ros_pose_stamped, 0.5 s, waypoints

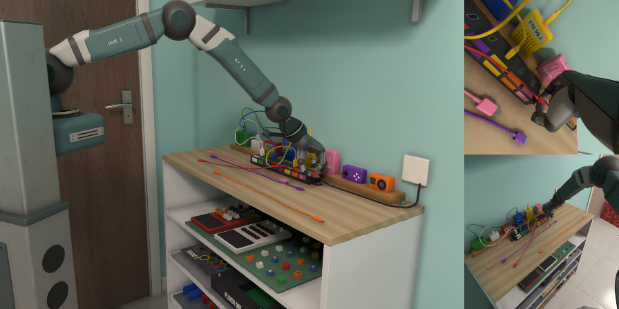R 466 -579 27, -14 -19 -97, 79 -61 0, 4, tips 18 33 106, 18 60 108, 6 44 65. Base. Camera -671 -816 376, 89 39 -24, 41 -91 1
pose: {position: {x: 0.4661, y: -0.5791, z: 0.0272}, orientation: {x: 0.890, y: 0.439, z: -0.108, w: 0.054}}
gripper: {position: 0.0041}
thumb: {thumb_x: 0.0180, thumb_y: 0.0329, thumb_z: 0.1060}
index: {index_x: 0.0180, index_y: 0.0600, index_z: 0.1079}
middle: {middle_x: 0.0061, middle_y: 0.0441, middle_z: 0.0646}
base: {forward: 0.0000, left: 0.0000, turn_left: 0.000}

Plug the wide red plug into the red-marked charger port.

pose: {position: {x: 0.4661, y: -0.5791, z: 0.0229}, orientation: {x: 0.890, y: 0.439, z: -0.107, w: 0.054}}
gripper: {position: 0.0009}
thumb: {thumb_x: 0.0180, thumb_y: 0.0339, thumb_z: 0.1050}
index: {index_x: 0.0191, index_y: 0.0570, index_z: 0.1059}
middle: {middle_x: 0.0061, middle_y: 0.0441, middle_z: 0.0647}
